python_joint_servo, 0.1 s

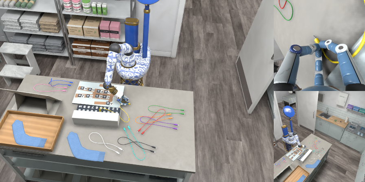R joints 14 44 0 107 60 55 36, 518 66 14, 9 70 -70, -9 -70 -71, 1, tips 0 -6 142, 10 1 144, -8 2 144. Torso joints 531. Base. Camera 1864 322 1796, -64 -8 -76, -14 99 1
arm.servo_j([0.248, 0.770, -0.003, 1.869, 1.045, 0.958, 0.623])
arm.gripper.move(0.001)
arm.move_thumb(0.000, -0.006, 0.142)
arm.move_index(0.010, 0.001, 0.144)
arm.move_middle(-0.008, 0.002, 0.144)
torso.move(0.531)
base.move(0.000, 0.000, 0.000)

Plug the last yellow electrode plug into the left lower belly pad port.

arm.servo_j([0.241, 0.743, -0.008, 1.872, 1.031, 0.970, 0.651])
arm.gripper.move(0.015)
arm.move_thumb(0.000, 0.007, 0.133)
arm.move_index(-0.016, -0.009, 0.124)
arm.move_middle(0.016, -0.009, 0.125)
